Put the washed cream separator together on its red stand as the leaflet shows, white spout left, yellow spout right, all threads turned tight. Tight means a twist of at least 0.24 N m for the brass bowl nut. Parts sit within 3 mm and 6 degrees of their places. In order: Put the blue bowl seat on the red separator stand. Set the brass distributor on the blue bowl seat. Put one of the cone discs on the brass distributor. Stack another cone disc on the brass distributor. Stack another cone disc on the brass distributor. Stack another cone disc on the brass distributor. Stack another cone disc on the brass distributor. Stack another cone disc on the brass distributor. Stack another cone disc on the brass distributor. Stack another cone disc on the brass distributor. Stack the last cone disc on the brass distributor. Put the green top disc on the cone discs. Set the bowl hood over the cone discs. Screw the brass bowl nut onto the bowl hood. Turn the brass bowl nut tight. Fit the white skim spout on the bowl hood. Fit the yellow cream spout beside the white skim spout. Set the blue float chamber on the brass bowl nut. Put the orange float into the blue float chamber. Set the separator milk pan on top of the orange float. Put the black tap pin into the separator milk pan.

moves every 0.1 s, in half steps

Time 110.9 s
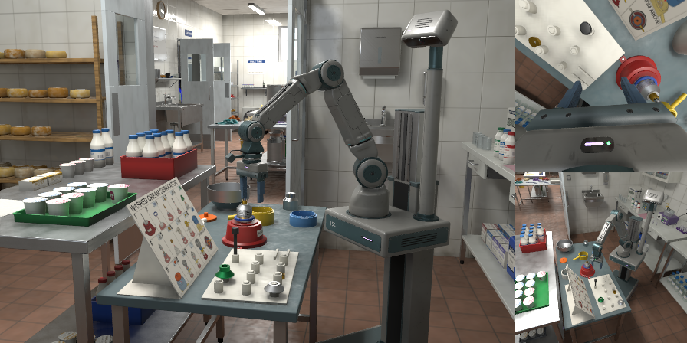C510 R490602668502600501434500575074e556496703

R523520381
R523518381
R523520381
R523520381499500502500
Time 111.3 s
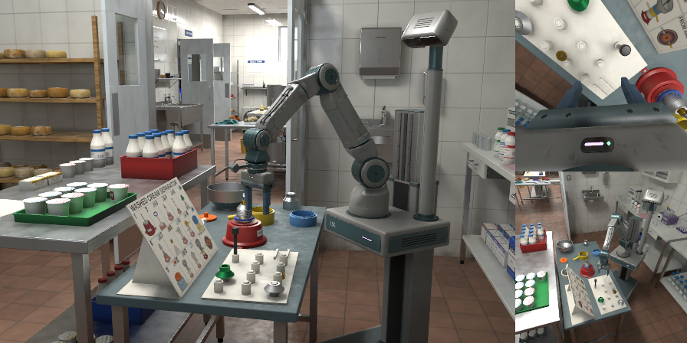C510 R494605647502600501434500575074e550500693

R523520381
R523518381
R523520381
R522522383
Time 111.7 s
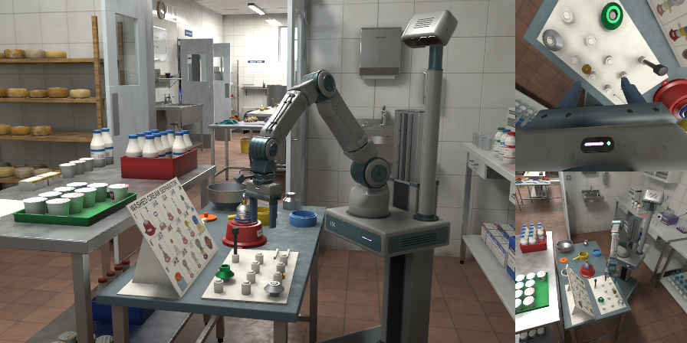C510 R498609623501600501434500575074e546506680

R524524384e477546430
R522530386
R523540388
R520558401
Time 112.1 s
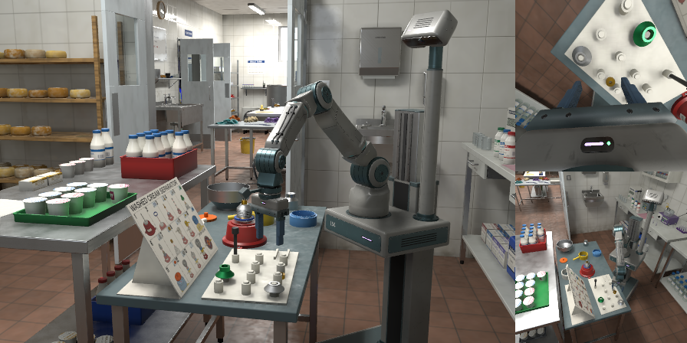C510 R502615600501600501434499575074e541516665

R516574417
R508574448
R506564473
R502540494
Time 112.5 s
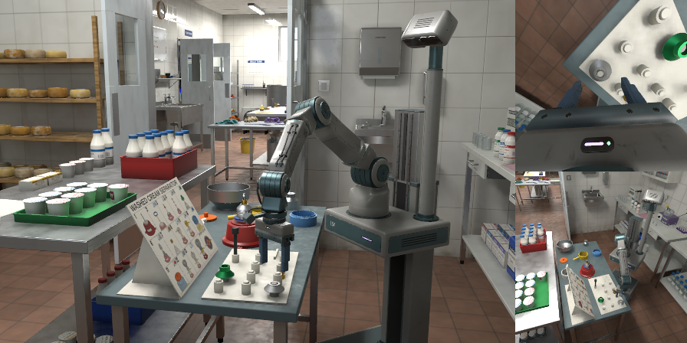C510 R505629586501600502434499575074e539527654

R500522500
R500508500
R500502500
hold
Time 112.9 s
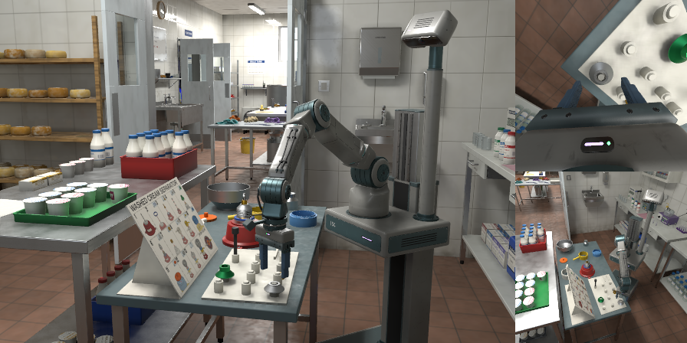C510 R505633585500600501434499575074e538528653

hold
hold
R500520500
R500542500
R500558500
